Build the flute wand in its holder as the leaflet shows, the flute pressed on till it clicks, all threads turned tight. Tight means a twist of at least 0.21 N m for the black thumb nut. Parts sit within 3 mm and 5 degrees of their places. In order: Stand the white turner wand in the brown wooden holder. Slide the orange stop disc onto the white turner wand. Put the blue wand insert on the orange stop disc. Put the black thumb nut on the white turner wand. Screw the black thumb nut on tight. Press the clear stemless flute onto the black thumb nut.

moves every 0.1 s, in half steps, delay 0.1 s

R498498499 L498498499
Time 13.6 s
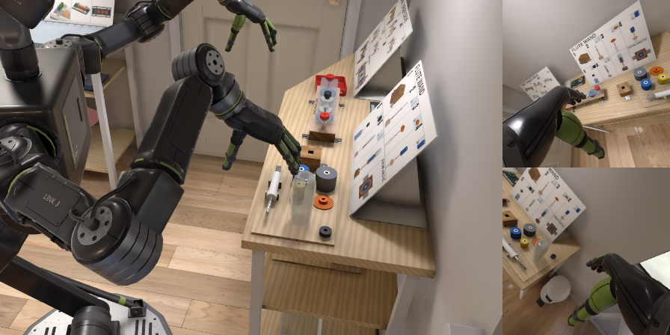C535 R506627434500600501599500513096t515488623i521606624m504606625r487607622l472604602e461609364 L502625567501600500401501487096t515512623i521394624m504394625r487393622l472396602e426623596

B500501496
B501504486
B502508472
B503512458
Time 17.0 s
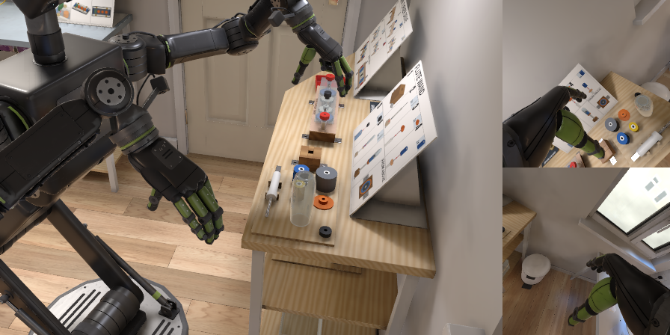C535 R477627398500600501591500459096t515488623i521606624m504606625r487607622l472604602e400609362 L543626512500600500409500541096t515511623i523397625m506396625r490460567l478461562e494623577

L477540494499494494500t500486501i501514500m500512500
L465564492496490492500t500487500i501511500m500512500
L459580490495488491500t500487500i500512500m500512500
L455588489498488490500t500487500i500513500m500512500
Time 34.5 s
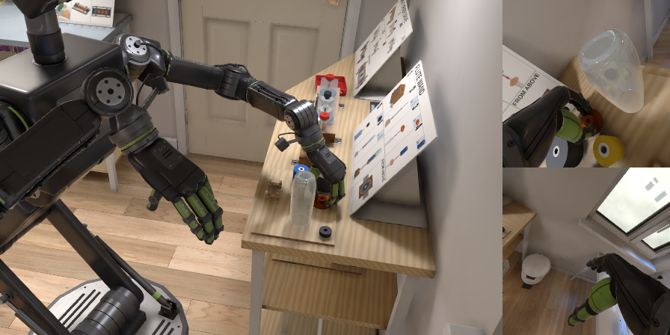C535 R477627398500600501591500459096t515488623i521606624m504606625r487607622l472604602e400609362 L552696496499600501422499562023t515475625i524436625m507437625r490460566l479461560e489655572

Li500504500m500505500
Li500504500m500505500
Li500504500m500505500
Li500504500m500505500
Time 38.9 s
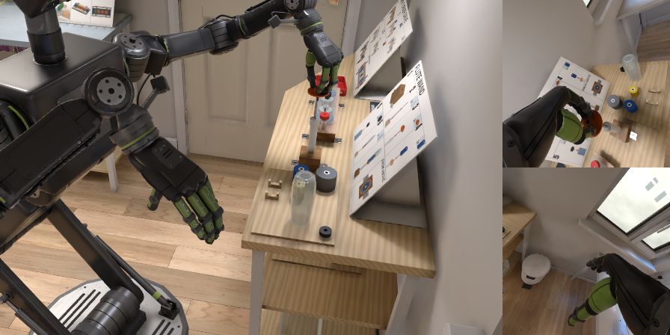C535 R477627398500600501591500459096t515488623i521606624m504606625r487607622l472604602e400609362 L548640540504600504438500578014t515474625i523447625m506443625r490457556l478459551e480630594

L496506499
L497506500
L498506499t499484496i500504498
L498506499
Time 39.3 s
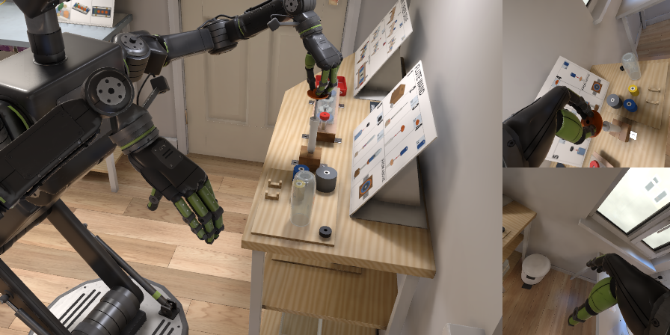C535 R477627398500600501591500459096t515488623i521606624m504606625r487607622l472604602e400609362 L547642540504600504438499578014t515474625i523447625m506443625r490457556l478459551e479631595

L496504499
hold
hold
hold
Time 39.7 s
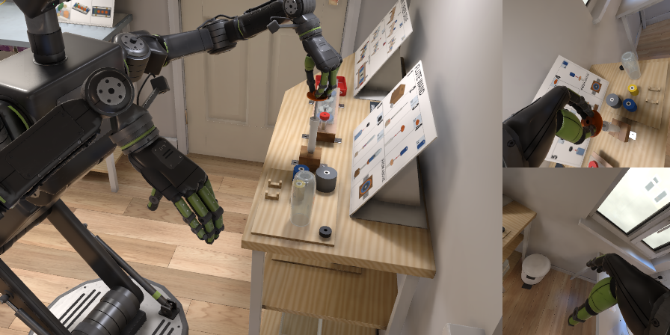C535 R477627398500600501591500459096t515488623i521606624m504606625r487607622l472604602e400609362 L547643540504600504438499578014t515474625i524447624m506443625r490457556l478459551e479631596

hold
hold
L498496499
hold
L497496497
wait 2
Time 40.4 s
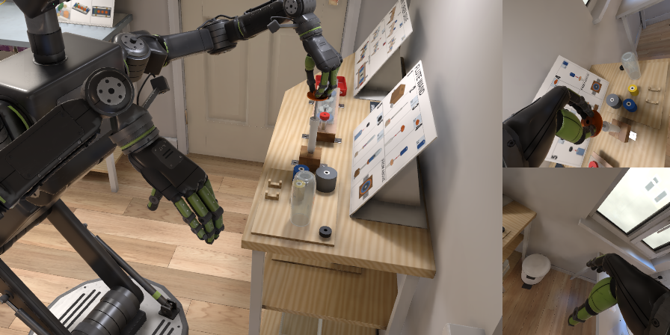C535 R477627398500600501591500459096t515488623i521606624m504606625r487607622l472604602e400609362 L547643540504600504438499578014t515474625i524447624m506443625r490457556l478459551e479631595

L497518500
L497540500
L499552502
L499554502i499503500m500511495
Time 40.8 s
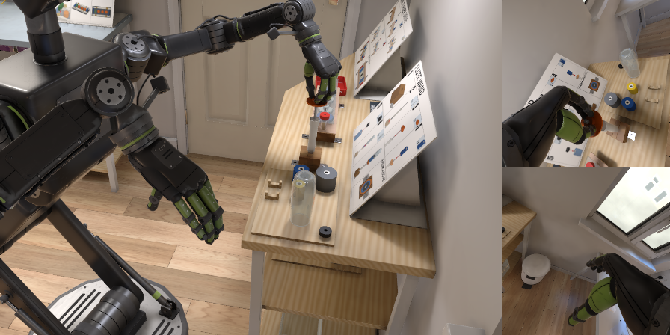C535 R477627398500600501591500459096t515488623i521606624m504606625r487607622l472604602e400609362 L547648540504600504438499578014t515474625i524447624m506443625r490457556l478459551e477631597

L498552499
L498546499498498499500
L497526500
hold
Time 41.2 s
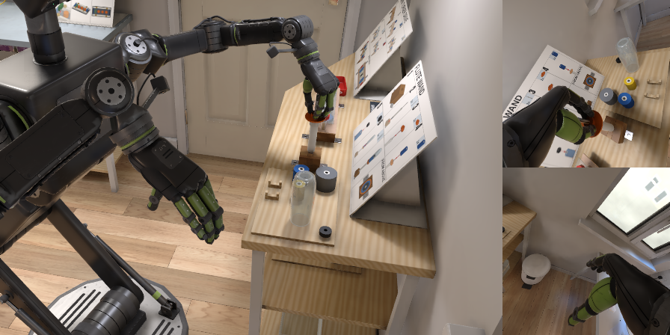C535 R477627398500600501591501459096t515488623i521606624m504606625r487607622l472604602e400609362 L548660540505600504437500578014t515474625i524447625m507443626r490457556l478459551e474632600

Lt500483496i499504498m499512494
Li499505498
Lt500486497i499503499m499509496
Lt500495499i500501500m499503499
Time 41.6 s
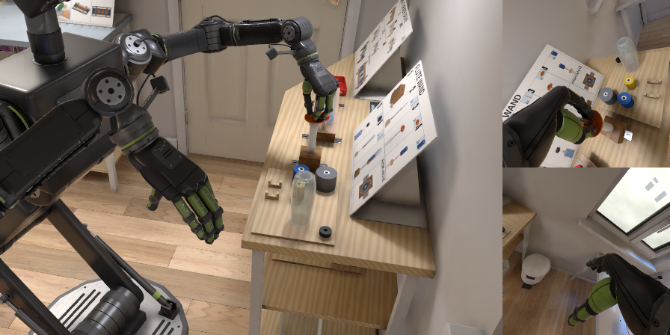C535 R477627398500600501591500459096t515488623i521606624m504606625r487607622l472604602e400609362 L548660540505600504437500578014t515474625i524447625m507442626r490457556l478459551e473632600

Lt500501500i500499500m500499500
L498500499500498500500t500503500i500497500m500497500
L498496499t500505500i500495500m500495500
L497476500t500515499i500478500m500484499r500502503l500500503
L497452500t500517499i499479500m500480499r500501503l500501503
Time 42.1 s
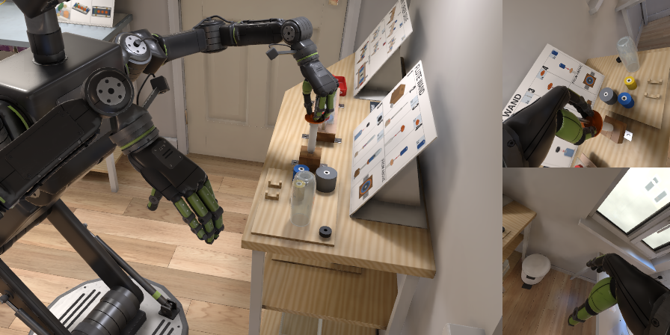C535 R477627398500600501591500459096t515488623i521606624m504606625r487607622l472604602e400609362 L548659540504600504436500577023t515478625i524442625m507438626r490457556l478459551e474632600

L498424499t500507500i500481500m499485500r500502506l501502506
L497410495t500499500i500492500r500501504l500501503
L491436482500484500500l500500503
L484476466500466500500r500500502l500500502
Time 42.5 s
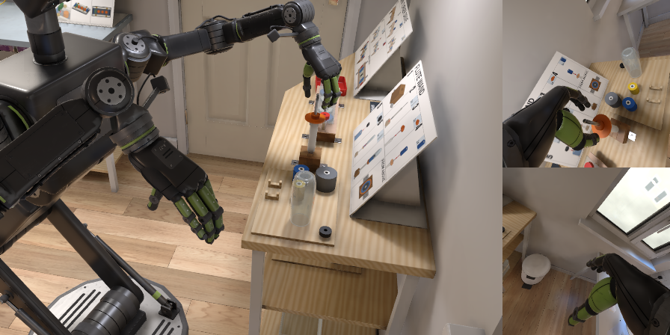C535 R477627398500600501591500459096t515488623i521606624m504606625r487607622l472604602e400609362 L548646540505600503436500577053t515489625i524421626m506420626r490459562l478460556e478631596

L478520454500454500500r500500502
L477544450498446499500r500500502
L478554454497442500500r500500502l501500501e508514491
L482552459497442500500e515512484
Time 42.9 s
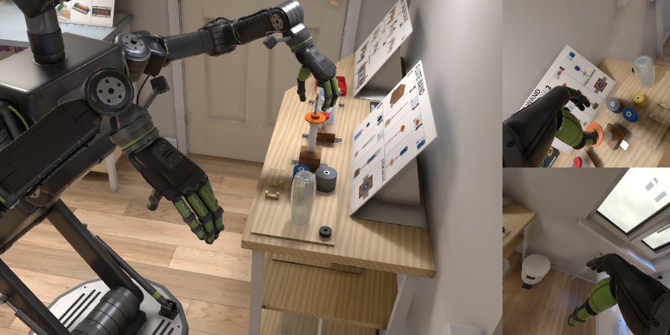C535 R477627398500600501591500459096t515488623i521606624m504606625r487607622l472604602e400609362 L543649530503600504413501549052t515487624i524420626m506420626r490459564l478460558e480633594

L485546467497442500500e524522471
L487540471497442500500r500501501l500501501e528528466
L489538478497442500500
L491536482498442499500
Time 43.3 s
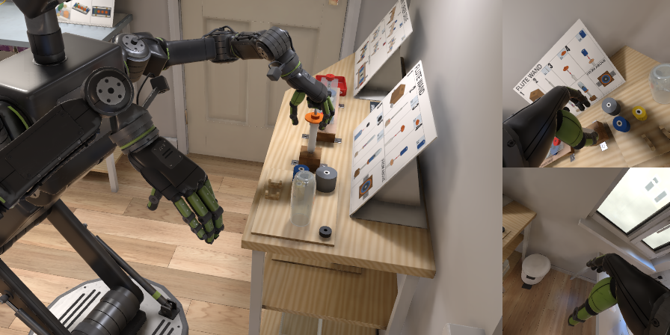C535 R477627398500600501591500459096t515488623i521606624m504606625r487607622l472604602e401610362 L541660523501600503400501508052t515487624i524420626m506420626r490460566l479461560e485638588

L490534484498442499500
L491534485500442500500
L493534486499442502500e529520446
L493534486499444502500e527500455
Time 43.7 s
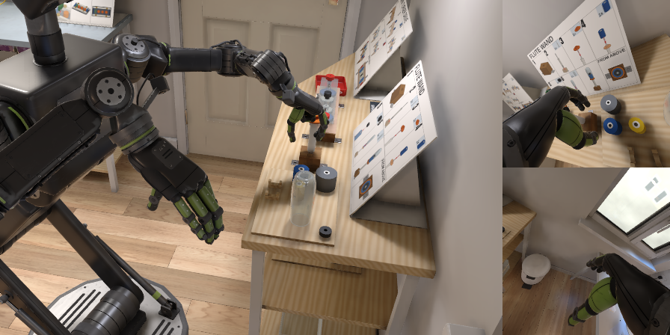C535 R477627398500600501591500459096t515488623i521606624m504606625r487607622l472604602e401609362 L540666520501600502405502470052t515487624i524420626m506420626r490460566l478461560e490643580

L493542489498444499500e525478466
L495552491498450499500e523470472
L495552496500468500500e514480483
L497546500e505490494
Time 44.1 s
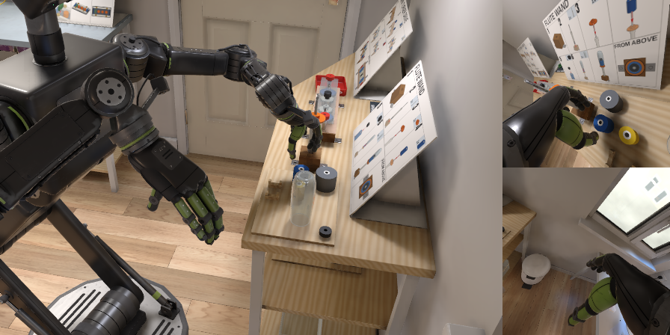C535 R477628398500600501591501459096t515488623i521606624m504606625r487607622l472604602e400609362 L539678517501600500426501433052t515487624i524420626m506420626r490460566l478461560e495639571

L497528500e500494503
Le500498500
hold
hold
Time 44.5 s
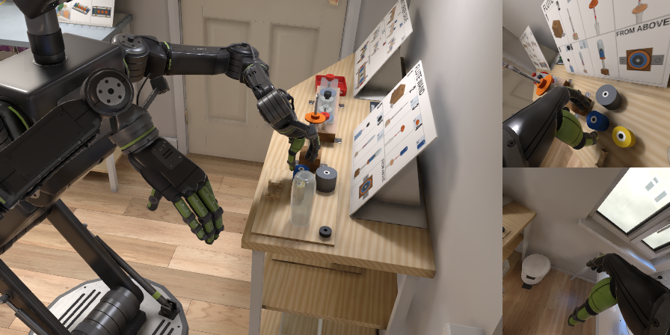C535 R477627398500600501591500459096t515488623i521606624m504606625r487607622l472604602e400609362 L539683517500600501428501431052t515487624i524420626m506420626r490460566l478461560e495639572

L502516501498500499500
L502534501
L500542503
L500536500
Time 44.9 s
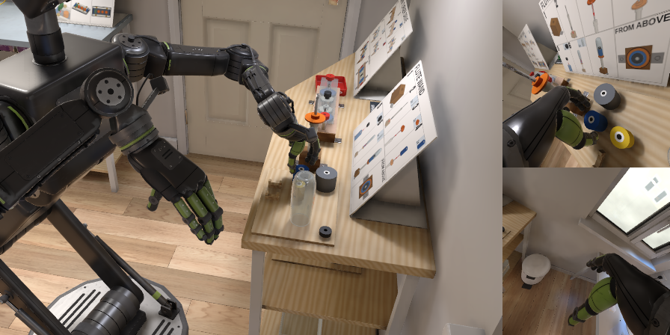C535 R477627398500600501591500459096t515488623i521606624m504606625r487607622l472604602e400609362 L539687517501600500428501431052t515487624i524420626m506420626r490460566l478461560e495640572

L498522499
L498506499
hold
hold
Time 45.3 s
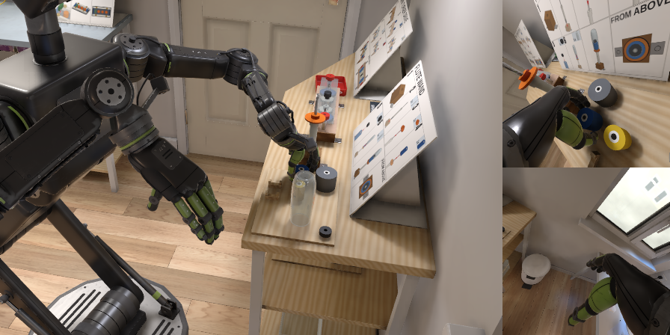C535 R477627398500600501591500459096t515488623i521606624m504606625r487607622l472604602e400609362 L539692517501600500428501431052t515487624i524420626m506420626r490460566l478461560e495643571

Lt500495500i500505500m500506500
L499498502
Lt500495500i500506500m500506500
Lt500496500i500506500m500506500
Lt500496500i500506500m500506500
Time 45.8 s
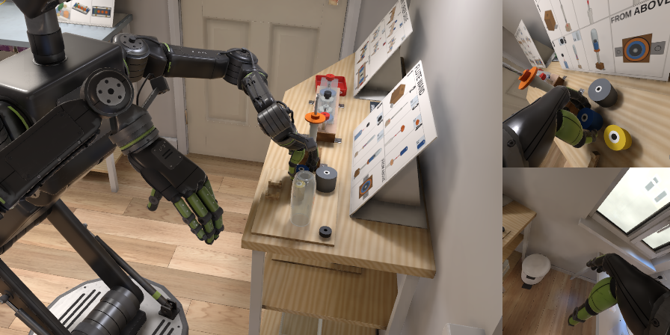C535 R477627398500600501591500459096t515488623i521606624m504606625r487607622l472604602e400609362 L539692517501600500428501431039t515481624i524427626m506427626r490460566l478461560e495643572

Lt500496500i500506500m500503500
Lt500501500i500503500m500500499
Lt501492499i499503499m500505498r500500499l501499499
Lt502484497i499506498m500509497r500500497l501500497
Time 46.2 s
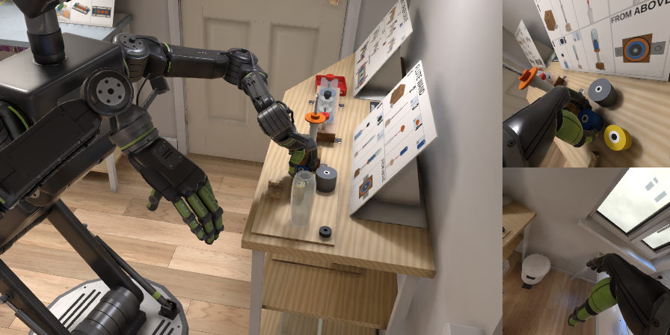C535 R477627398500600501591500459096t515488623i521606624m504606625r487607622l472604602e400609362 L539692517501600500428501431037t515482625i524431626m506429625r490460566l479461560e495643572

Lt502480496i499508498l501500497
L497484500t501482496r500500497l501500497
L497460500t501481496i499509498m500509497r500500497l501500497
L487440500500510500500m500510497r500500497
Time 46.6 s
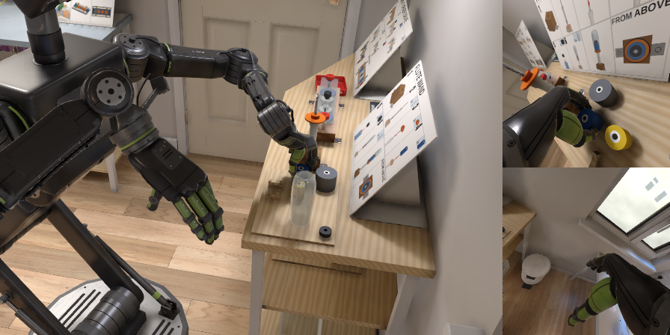C535 R477627398500600501591501459096t515488623i521606624m504606625r487607622l472604602e400609362 L539689517501600500428501431034t515480624i524431625m506430625r490460562l479461556e495641572

L463428498499528502500t501481496r500500497l500500498
L455422507500542500500
L467416522500552500500t501479495i499510498m500511497r500499497l500499498e468452567
L486412535500554500500l500499498
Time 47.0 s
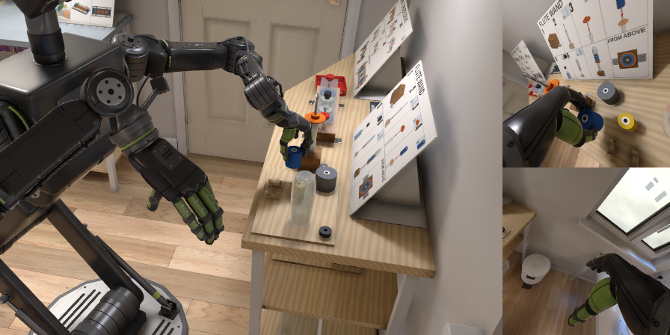C535 R477627398500600501591501459096t515488623i521606624m504606625r487607622l472604602e400609362 L532672519501600500411501454034t515480624i524431625m506430625r490460559l479461553e491634581

L504404542500552500500
L513400547499552502500t502479495i498510497r500499499l500499499
L515398548499552502500
L515400548500550500500
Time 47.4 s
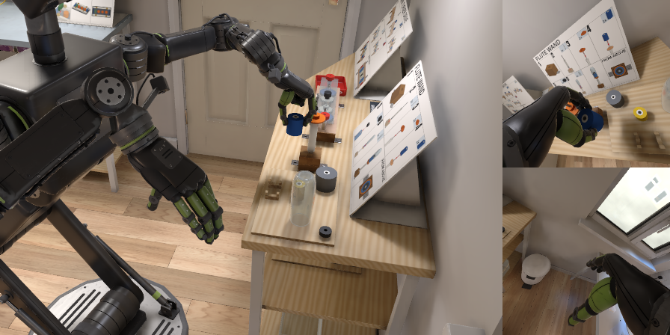C535 R477627398500600501591500459096t515488623i521606624m504606625r487607622l472604602e400609362 L534652529500600500400500491034t515480624i524432625m507430626r490459557l479459552e480625595

L518398548501552498500r499499499l500499499
L532408547498552499500
L554428544498550499500
L559462535501540498500r500498499
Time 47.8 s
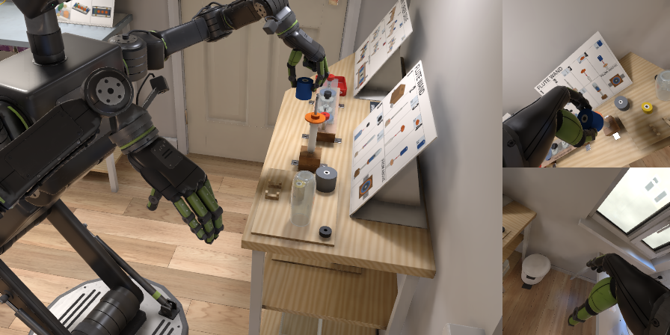C535 R477627398500600501591500459096t515488623i521606624m504606625r487607622l472604602e401609362 L540635538500600499403501524034t515480624i524432625m507430626r490458556l478458551e476622598

L539504519501524498500
L516522508501512498500
L502514504
hold
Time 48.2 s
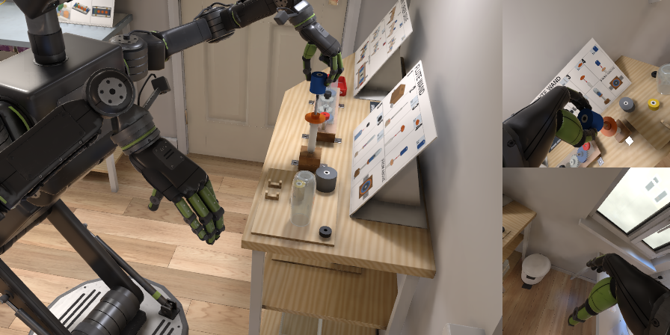C535 R477628398500600501591501459096t515488623i521606624m504606625r487607622l472604602e401609362 L548635542501600499408501540034t515480624i524432625m507430626r490457556l478458551e477622598

hold
hold
hold
L498500496501500498500
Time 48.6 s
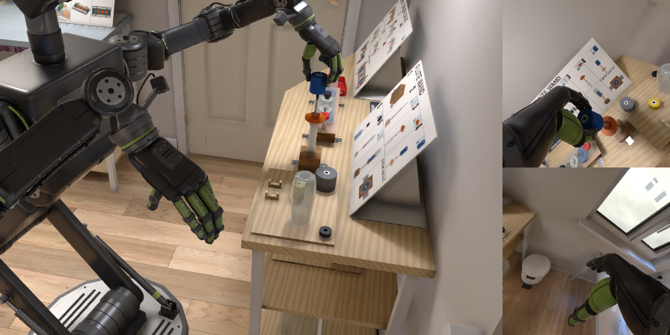C535 R477627398500600501591500459096t515488623i521606624m504606625r487607622l472604602e401609362 L547635542501600500408501540034t515480624i524432625m507430626r490457556l478458551e477623598

L498500493504500498500
L498500493
L497502495
L497504497
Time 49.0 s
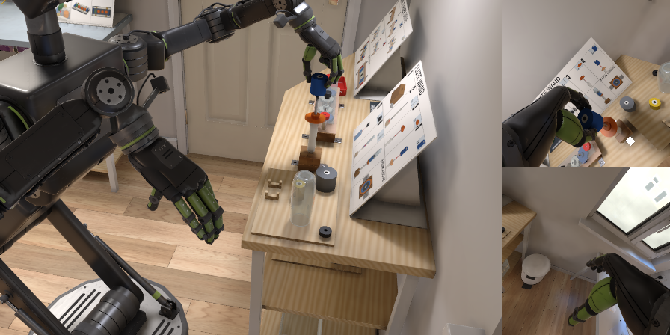C535 R477627398500600501591501459096t515488623i521606624m504606625r487607622l472604602e401609362 L548636541502600501408501540034t515480624i524432625m507430626r490457556l478458551e477623597

L497504500
L497504500
L497506500
L498498499
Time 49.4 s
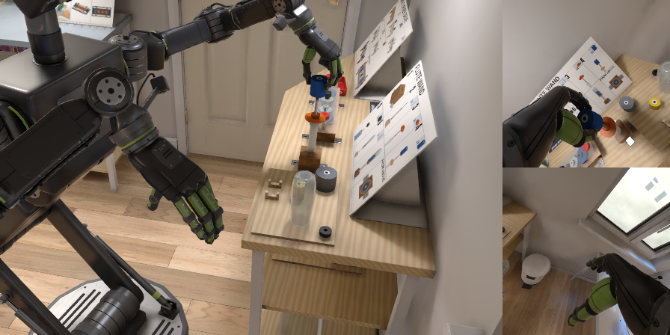C535 R477627398500600501591500459096t515488623i521606624m504606625r487607622l472604602e401609362 L547637541502600501408501540034t515480624i524432625m507430626r490457556l478458551e477623598

L498496499
hold
hold
hold
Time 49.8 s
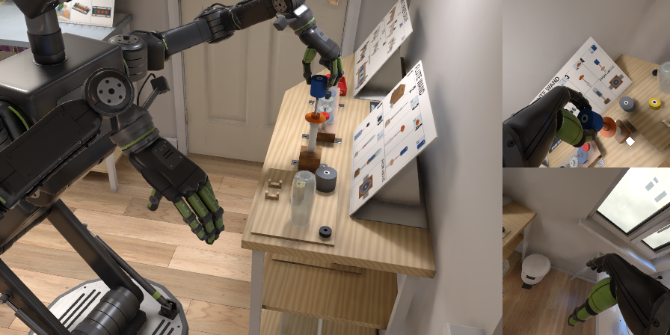C535 R477627398500600501591501459096t515488623i521606624m504606625r487607622l472604602e401609362 L548637541502600501408501540034t515480624i524432625m507430626r490457556l478458551e477623598

hold
L497498500
L500496503
L502496504497500500500
L500500503
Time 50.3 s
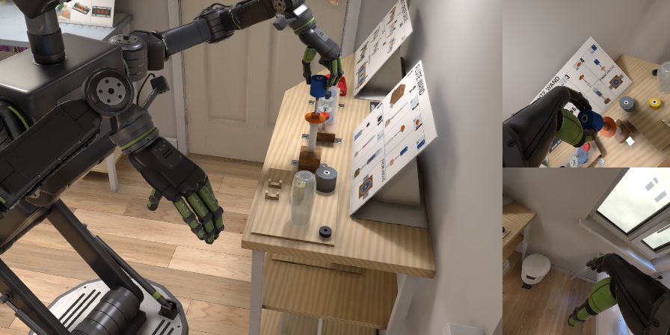C535 R477627398500600501591500459096t515488623i521606624m504606625r487607622l472604602e401609362 L548637541502600501408501540034t515480624i524432625m507430626r490457556l478458551e477623598

L499504502
L497506500t503479495i499509498m499511496
L497496500
hold
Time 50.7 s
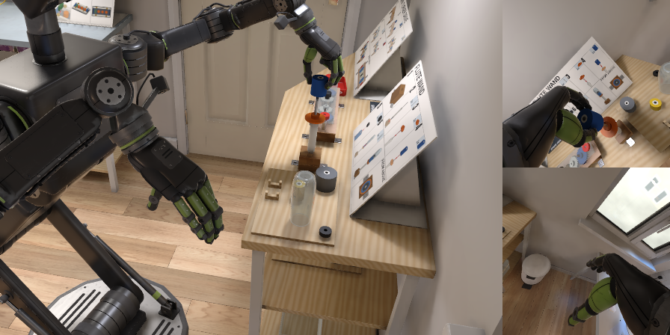C535 R477627398500600501591500459096t515488623i521606624m504606625r487607622l472604602e401609362 L548637541502600500408502539034t515480624i524432625m506430625r490457556l478458551e477623598

L498498499
hold
hold
hold
